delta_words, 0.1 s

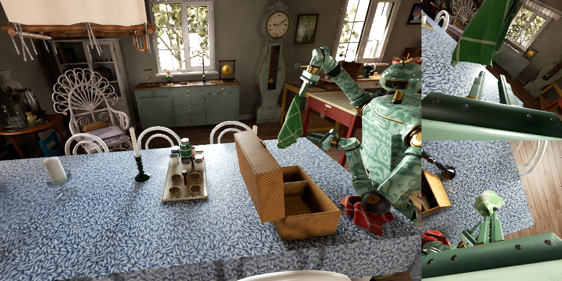R 499 276 1113, -28 96 8, 2 -8 100, 2. L 572 510 1050, -58 10 81, 76 -31 58, 28. Base. Camera 683, -1 44 90, 100 3 0

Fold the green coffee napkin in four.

R right 0 tipaway 0 close 2 L right 0
